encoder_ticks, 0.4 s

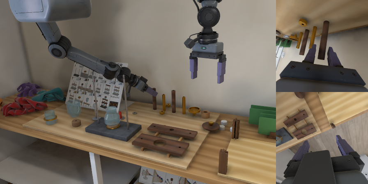R joints -22 107 -11 123 -54 -3 123, 303 -461 346, 0 0 -100, 0 -100 0, 94. L joints 22 16 -60 64 3 -17 37, 559 24 117, 68 -40 -61, 51 86 -1, 40. Torso joints 735. Base. Camera -488 -912 611, 66 67 -33, 70 -72 -7
1800,3264,1926,3443,1438,2010,3450,94,2295,2229,1361,2772,2081,1860,2466,40,735,0,0,2048

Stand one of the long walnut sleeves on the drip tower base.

1800,3264,1926,3443,1438,2010,3450,94,2295,2227,1361,2769,2082,1862,2466,0,735,0,0,2048
